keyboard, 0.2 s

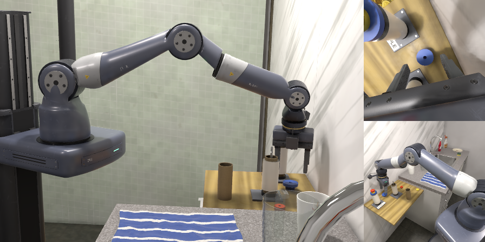R 328 403 1231, 5 99 16, 95 0 -30, 68. Base. Camera 476, 0 21 98, 100 -1 0

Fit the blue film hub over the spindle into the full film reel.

> f4 w1
